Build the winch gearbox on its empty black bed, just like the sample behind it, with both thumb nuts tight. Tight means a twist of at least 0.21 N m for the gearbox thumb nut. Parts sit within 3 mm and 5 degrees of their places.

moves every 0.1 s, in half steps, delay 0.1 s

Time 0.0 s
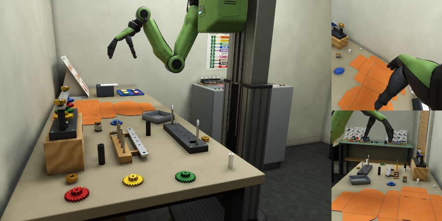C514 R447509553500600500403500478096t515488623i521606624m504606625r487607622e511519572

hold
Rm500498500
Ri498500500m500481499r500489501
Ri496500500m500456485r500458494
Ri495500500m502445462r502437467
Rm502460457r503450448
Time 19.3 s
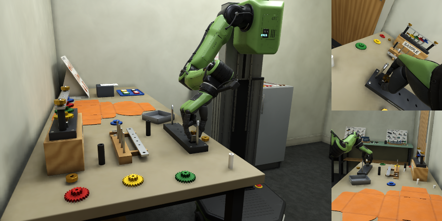C514 R523568437501600493408498460009t515531624i516565625m506545563r490543555e528531522

R501512502500496500500
R500514500
R500498500500502500500
R500496500
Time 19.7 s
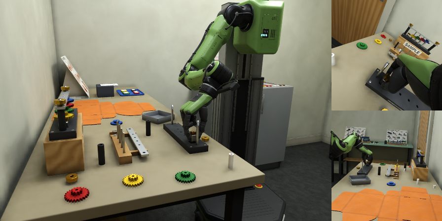C514 R523569437501600492409498458008t516532624i516566625m506545563r490543555e528532523

R499498498500500500500
hold
hold
hold
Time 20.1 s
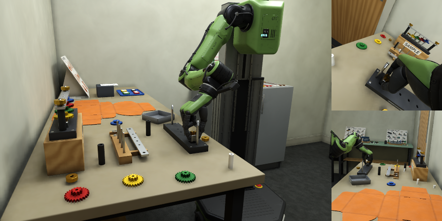C514 R523568437501600493409498459008t516532624i516566625m506545563r490543555e528532523

R499486503503504501500
R498474507507508502500
R496472514507510502500
R496480518508508504500
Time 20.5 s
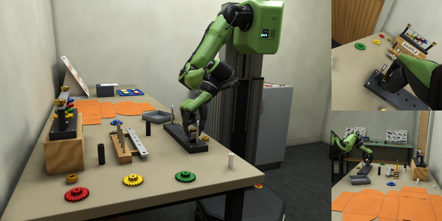C514 R523566437500600495408498461008t516532624i516566625m506545563r490543555e528531521

R496488512505504502500
hold
hold
hold
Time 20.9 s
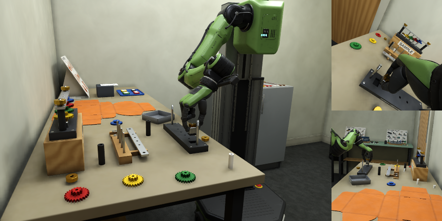C514 R522563440499600498407498464008t516532624i516566625m506545563r490543555e527530521

B502500500
B507500502
B510500502
hold
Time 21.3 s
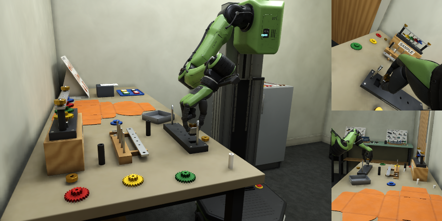C514 R523563438499600498407498464008t516532624i516566625m506545563r490543555e528530519

hold
hold
Rt500512496
hold
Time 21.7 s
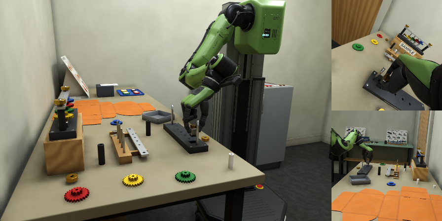C514 R523563437499600498407498464008t516532624i516566625m506545563r490543555e528530517

hold
hold
hold
R501512502500494500500
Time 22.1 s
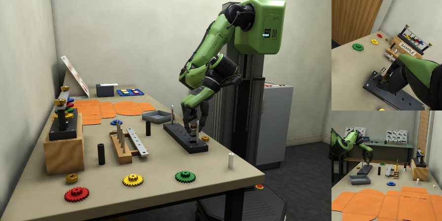C514 R523563437499600498407498464008t515532624i516566625m506545563r490543555e528530518

R502524499503490501500
R500520500502492499500
hold
hold
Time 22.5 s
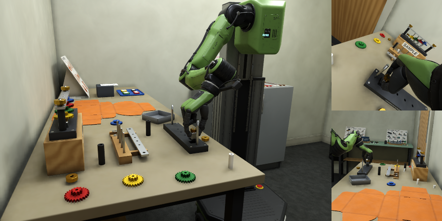C514 R523566437499600499409498459008t515532624i516566625m506545563r490543555e528531519

hold
R501508502497502499500
R499516503495502498500
R499514503
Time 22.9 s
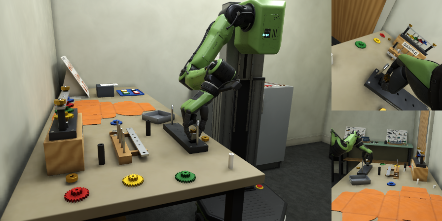C514 R523567437499600498408498460008t515532624i516565625m506545563r490543555e528531519

R501504502497500499500
hold
hold
R500500500500500500500
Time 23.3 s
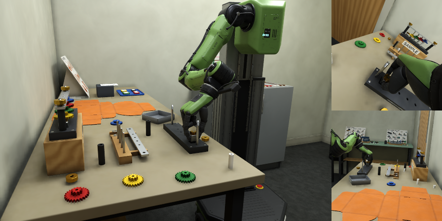C514 R523569437500600496408498460008t515532624i516566625m506545563r490543555e528531521

R500504500
R500508500500498500500
R500510500500496500500
R500510500500496500500
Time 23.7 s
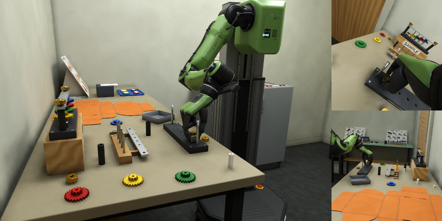C514 R523569437500600496409498460008t515532624i516566625m506545563r490543555e528531521

R502504499
hold
hold
Rt501509498i501490498
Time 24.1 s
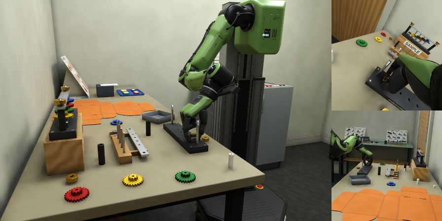C514 R523570437500600496409498458008t515532624i516566625m506545563r490543555e528532522

Rt500503499i500496499
Rt500499500i500501500
Rt500498500i500502500
Rt500497500i500503500
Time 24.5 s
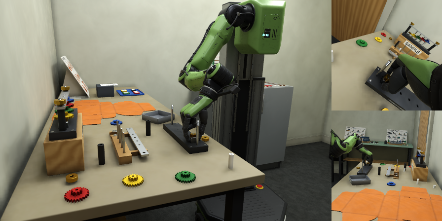C514 R523570437500600496409498458010t515530624i515567625m506545563r490543555e528532522

R501500502t500496500i500504500
Rt500493500i500504500m500499505r500498504
R500500500i500502500m500498507r500499505
Rt500494500m500499507r500500506
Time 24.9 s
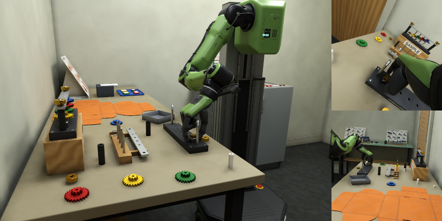C514 R523570437500600496409498458018t515525624i515572625m506544566r490542558e528532522

Rt500496501m500500506r500499506
Rt500498501m500501504
Rm500500502r500499503
Rt500499500m500500502
Rm500500501r500500501
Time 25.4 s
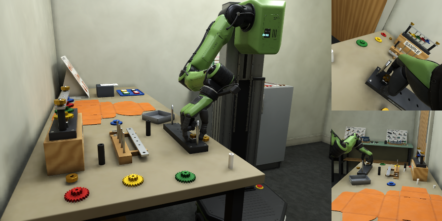C514 R523570437500600496409498458021t515522624i515572625m506543574r490541565e528532522

hold
R500498500
R500486500500506500500
R500470500500510500500
R498464501500512500500
R498468501500512500500t500501500
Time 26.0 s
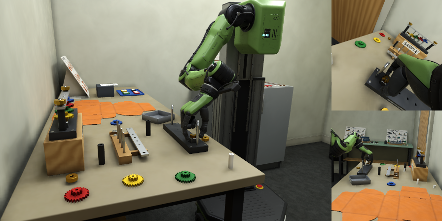C514 R523568437500600496408498462022t515521624i515572625m506543574r490540566e528531520

R500480500
hold
hold
hold
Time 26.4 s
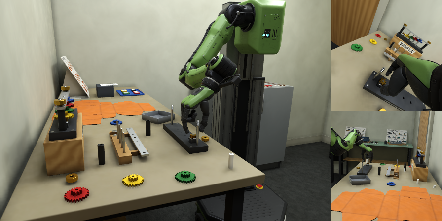C514 R523563437499600496406498467021t515522624i515572625m506543574r490540566e528530518

Rt500499500i500502500
Rt500492502i500510502
Rt500480501i500521501
Rt500472499i500528498
Rt500475497i500522497
hold
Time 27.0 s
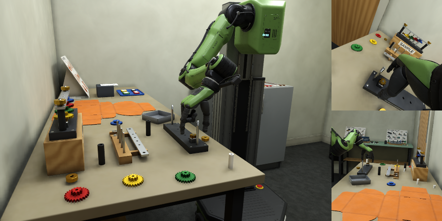C514 R523563437499600496406498467050t515503626i515593626m506543574r490540566e528530518

hold
hold
hold
B500500495
B500500482
